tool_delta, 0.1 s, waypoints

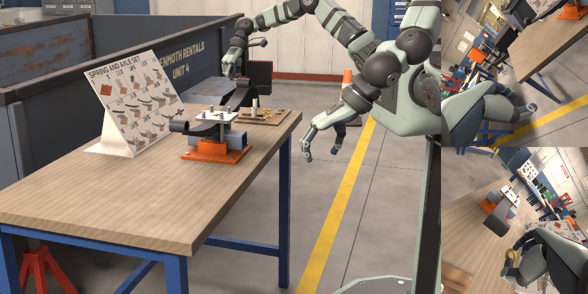R 32 420 1871, -1 100 -1, -58 -1 -82, 11, tips 14 22 91, 15 54 92, 5 38 54, -8 35 48. L 204 389 1021, 0 100 0, 100 0 -10, 40, tips 37 -22 103, 17 -75 105, 6 -75 107, -11 -74 102. Base. Camera 1388, -1 34 94, 100 3 0

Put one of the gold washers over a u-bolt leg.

R503585505499501501489t500502498i500495498m500500500r500500501 L500501500500501499501t500500500i500500501m500501500r500499500 B500500500
